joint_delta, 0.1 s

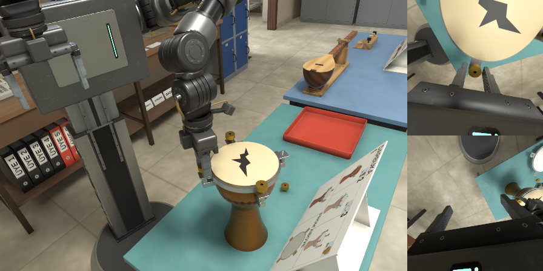R joints 136 25 -95 130 -72 41 -161, 359 -143 545, 0 0 -100, 0 100 0, 110. L joints 109 7 -122 96 -59 16 70, 526 87 309, 0 0 -100, 95 -30 0, 35. Torso joints 804. Base. Camera 989 -207 780, -69 45 -57, 60 79 -10

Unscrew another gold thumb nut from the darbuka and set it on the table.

R499500500501500499501500 L526482452505554520204500
